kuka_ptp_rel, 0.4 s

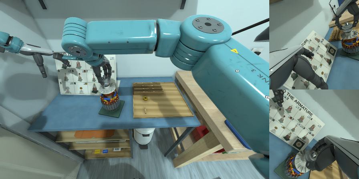R joints 120 -2 -95 78 74 -93 99, 555 50 1050, 0 3 -100, 94 -34 -1, 42, tips 15 18 124, 21 75 125, 4 75 125. L joints 104 34 -63 39 102 -83 -39, 667 290 1067, -5 -14 -99, -68 73 -7, 96, tips 15 12 123, 21 -106 124, 4 -106 125. Torso joints 242. Base. Head -12 42. Camera 177 -17 1303, 73 -15 -67, -21 -98 0

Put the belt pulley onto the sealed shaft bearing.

R: GRIP(49.0)
R: SET_thumb({thumb_x -2.1, thumb_y -23.6, thumb_z 4.3})
R: SET_index({index_x 0.7, index_y 17.2, index_z 2.4})
R: SET_middle({middle_x -0.4, middle_y 10.4, middle_z 2.1})
L: PTP_REL {A1 0.01, A2 -0.04, A3 0.00, A4 -0.09, A5 0.00, A6 -0.01, A7 -0.05}
